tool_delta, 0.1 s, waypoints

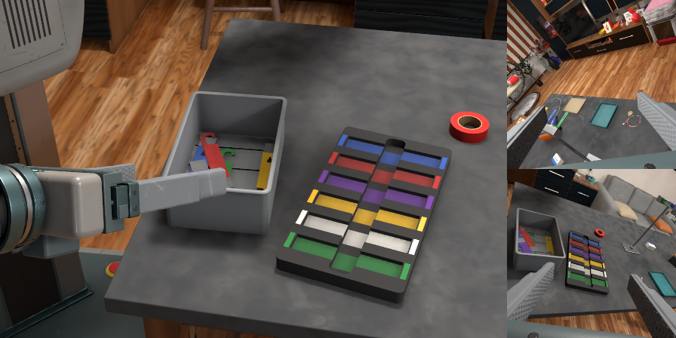R -87 473 570, 59 43 68, 81 -34 -49, 105. L 210 288 932, 58 34 -74, -79 43 -43, 128. Camera 738, -1 63 78, 100 1 0

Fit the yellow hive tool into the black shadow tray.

R512471562512492500493 L500500500500500500500
